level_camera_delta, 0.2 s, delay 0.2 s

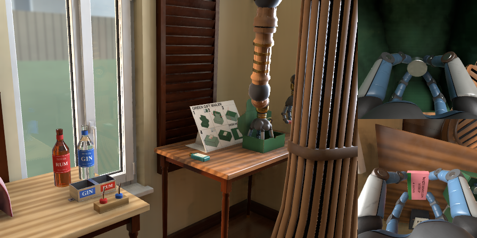R 789 487 2247, 0 100 0, -99 0 -14, 73, tips 0 -46 178, 48 3 178, 3 46 178, -47 -2 178. L 517 603 2049, 0 100 0, 100 0 -6, 51, tips 0 35 178, 35 0 178, 0 -35 178, -35 0 178. Base. Camera 623, 0 21 98, 100 -1 0

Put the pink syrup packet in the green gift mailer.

R500500500500500500485t500509497i487489495m489490497r511510496 L500502500500500500511t500507500i507500500m500493500r493500500 B500500500
